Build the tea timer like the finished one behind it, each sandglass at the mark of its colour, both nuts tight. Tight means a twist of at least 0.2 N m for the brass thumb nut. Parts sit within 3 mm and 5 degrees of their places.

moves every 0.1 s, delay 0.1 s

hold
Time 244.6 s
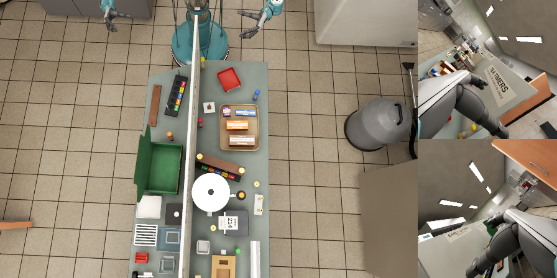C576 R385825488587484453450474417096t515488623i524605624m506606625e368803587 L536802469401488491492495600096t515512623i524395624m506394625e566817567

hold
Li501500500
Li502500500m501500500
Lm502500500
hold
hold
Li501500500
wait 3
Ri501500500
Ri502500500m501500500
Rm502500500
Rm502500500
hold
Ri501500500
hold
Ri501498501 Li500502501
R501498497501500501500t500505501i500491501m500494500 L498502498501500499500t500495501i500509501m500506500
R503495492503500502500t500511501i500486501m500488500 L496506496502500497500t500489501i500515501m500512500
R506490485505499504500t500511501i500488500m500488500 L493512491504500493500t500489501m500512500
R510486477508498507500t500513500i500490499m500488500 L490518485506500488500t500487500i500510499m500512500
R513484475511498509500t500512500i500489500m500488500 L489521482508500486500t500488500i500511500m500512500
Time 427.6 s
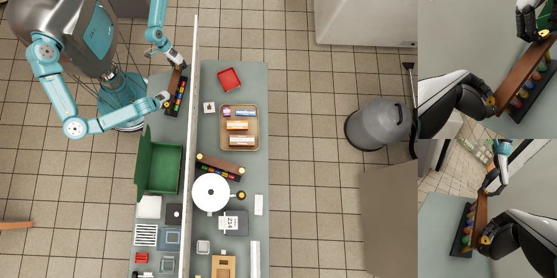C576 R444840380507600497567497574018t515531624i524562625m506565625e361783333 L457840432500600501412500548019t516471624i523438625m506437625e439769513

R499501499500539500500 L501500501500526500500
R500501499500543500500 L501500501500528500500
R500501499499547500500 L501501501500531500500
R500501499499548500500 L501501501500531501500e504476499
R499500499499546500500 L500501501500529501500t499486496
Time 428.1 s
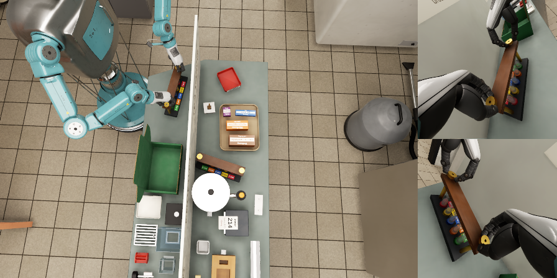C576 R444840381504600493599497512018t515531624i524562625m507565625e358792338 L457840432501600501445500584018t516471624i523438625m506437625e440762519

R499500498499543501500 L500501501500527500500
R499501498499538501500 L501501501500524500500
R499501498499534501500 L503501500501522500500e500503497
R499500499499532501500 L502500500501520500500
R499500499499528501500t499512496i499492498 L501500501500518500500e496532511
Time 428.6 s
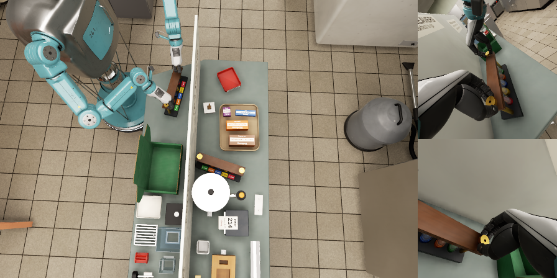C576 R444840381499600493583497444018t516531624i524563625m507565625e366804354 L457840432501600501489499599019t516471624i523437625m506437625e442753514

R499500499499524501500 L501500501499516500500
R498500499499515501500 L501500501499510500500t498486496i500507498m500507497
hold
hold
hold
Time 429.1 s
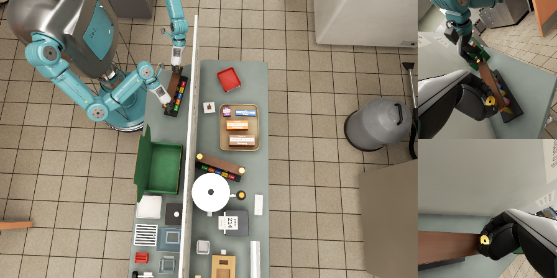C576 R444840381497600493560497420018t516530624i524562625m507565625e371807363 L457840432501600499511501599019t516470624i524437625m507437625e440763517

R498500499502500500500t500507498i499497499m499495498 L501501500501499501500t499492498i499504499m500504498
R498500498504498499500t500501500i500499500m500499500 L501501500501498501500t500499500i499500500m500501500
R498500498504494498500t500499500i500501500m500501500 L501500500500493501500t500501500i500499500m500499500
R498500499504488499500t500499500i500502500m500502500 L501500501500487501500t500502500i500498500m500499500
R498501499503483500500t499498500i500502500m500503500e487493480 L501500501500481501500t500502500i500498500m500498500
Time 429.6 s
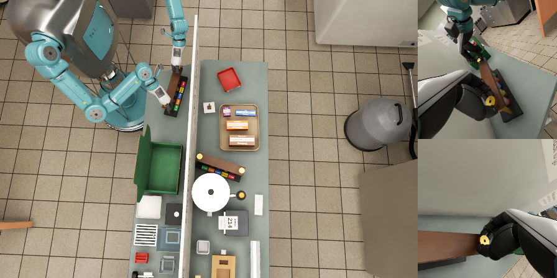C576 R444840380500600498563498422020t516529624i525563625m507565625e369807361 L457840432501600500507500600021t516472625i524436625m507435626e440762517

R499501499501479500500t499498500i500502500m500503500 L500500500501478500500t500503500i500498500m500498500e503479496
R500500499500476500500t499494500i500507500m500505500 L499500500501476500500t500505500i499494500m500494500e500495503
R500500500500473500500t499493500i499508500 L498500500500473501500i499494500e497516511
R500499500500471500500t499496500i499505500 L500500500499469500500m499496500
R499500500500467500500 L501499499499464499500i500499500
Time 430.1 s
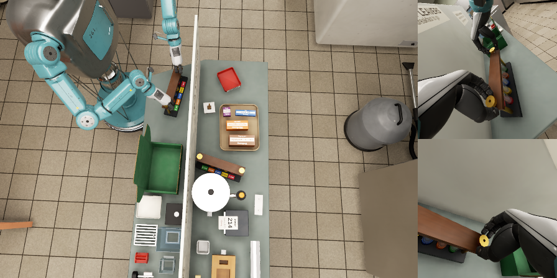C576 R444840380500600500587500451031t515524624i524570626m507571625e363803350 L457840432499600501469499595032t515476625i524430626m507429626e441759519

R500499499500462500500 L502498499499460499500
R500500499500458500500 L501499499500456500500e494523486
R500500499501456500500 L501500499500454500500
R500500499501456500500 L500500499500453499500
R501500499501458500500 L500501499500455500500e494516466
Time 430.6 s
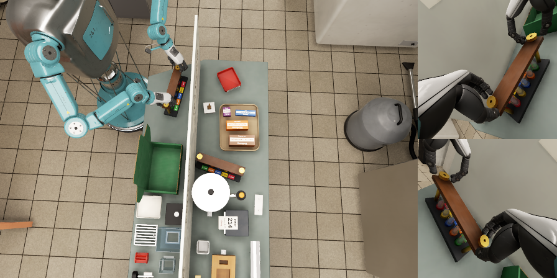C576 R443840380500600499598500519034t515522624i524571626m507571625e358791337 L457839432499600500414500550034t515477624i524429626m506428626e438772516

R501499499500461500500 L500500499500459500500
R501499499500463500500 L500500500501462500500
R501500500500465500500 L499501500501464500500e492506467
R500500501500466500500 L499501500500465500500
R500500500500465500500 L500500499500465499500
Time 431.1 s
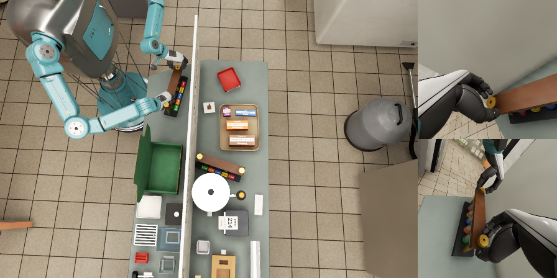C576 R444839380500600500564500577034t515522624i524571626m507571625e364784335 L457839432499600500402499479034t515477624i524429626m506428626e434779499

R500500500500464500500 L500501500501463500500e487505467
R501501500500461500500 L500501500501459500500e486499463
R501501500500460500500 L500501500500459500500e488493463
R501500500500466500500 L500501499500466500500
R500500501499476500500 L501500500500476500500
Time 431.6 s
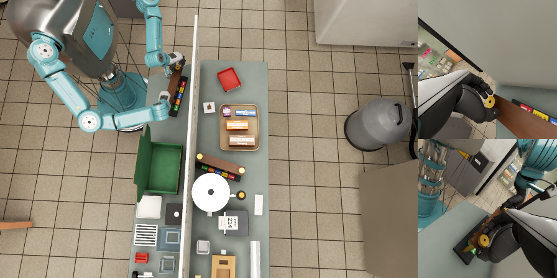C576 R444840380500600500503500600034t515522624i524571626m507571625e378784342 L457840431500600500438500422034t515477624i524429626m506428626e427779482

R500500501499487500500 L500500500500487500500
R500500500 L500500500
hold
hold
hold
hold
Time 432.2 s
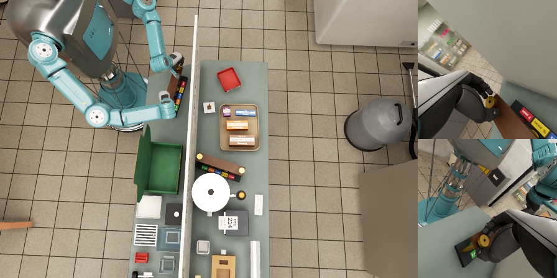C576 R444840380500600500480500598034t515522624i524571626m507571625e384783346 L457840431500600500457500410034t515477624i524429626m506428626e424779476

Rt500503500i500496500m500496500 Lt500496500i500504500m500504500
Rt500505500i500495500m500495500 L500500499t500494500i500506500m500506500
R500500500500501500500i500494500m500495500 L500500498500501500500
Rt500504500i500494500m500495500 Lt500495500i500506500m500506500
R500500500500501500500t500504500i500494500m500495500 L500500499500501500500t500496500i500506500m500506500
R500500500500502500500i500499500m500495500 L500500500500502500500t500496500i500501500m500501500
